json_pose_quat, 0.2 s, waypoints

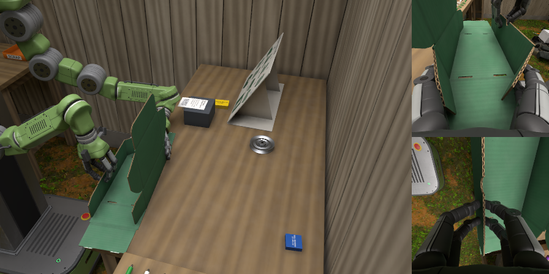R 479 -115 844, 20 0 -98, 98 2 20, 0, tips 18 -6 146, 18 7 146, -18 7 147, -18 -6 145. L 557 72 808, -6 -91 -42, -100 6 0, 126, tips 19 81 143, 18 -76 146, -18 -73 147, -18 75 146. Base. Camera 973 -842 1640, -17 77 -61, 98 21 0
{"right": {"position": [0.479, -0.115, 0.844], "rotation": [0.073, 0.695, 0.712, 0.071], "gripper": 0.000, "thumb": [0.018, -0.006, 0.146], "index": [0.018, 0.007, 0.146], "middle": [-0.018, 0.007, 0.147], "ring": [-0.018, -0.006, 0.145]}, "left": {"position": [0.557, 0.072, 0.808], "rotation": [0.394, 0.577, -0.614, 0.367], "gripper": 0.126, "thumb": [0.019, 0.081, 0.143], "index": [0.018, -0.076, 0.146], "middle": [-0.018, -0.073, 0.147], "ring": [-0.018, 0.075, 0.146]}, "base": [0.000, 0.000, 0.000]}

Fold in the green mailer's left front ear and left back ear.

{"right": {"rotation": [0.073, 0.696, 0.711, 0.071], "thumb": [0.018, 0.015, 0.134], "index": [0.018, -0.022, 0.128], "middle": [-0.018, -0.025, 0.126], "ring": [-0.018, 0.023, 0.128]}, "left": {"position": [0.557, 0.071, 0.806], "rotation": [0.391, 0.577, -0.616, 0.368], "thumb": [0.019, 0.077, 0.145], "middle": [-0.018, -0.072, 0.147]}}
